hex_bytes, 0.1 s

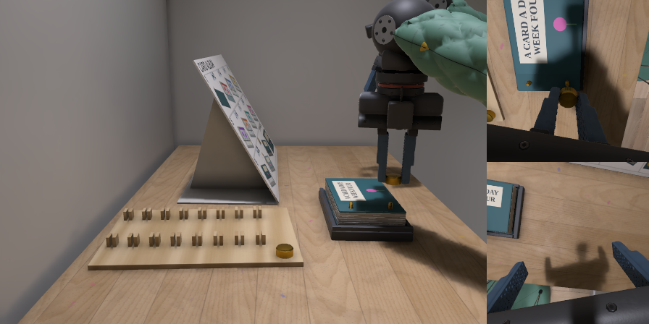R 285 129 900, -34 94 5, -28 -15 95, 110. L 225 192 627, 0 100 0, 96 0 -28, 22. Base. Camera 1092, 0 26 96, 100 1 0

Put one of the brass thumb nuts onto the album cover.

800800800800800800008800800800800800800FFE800800800
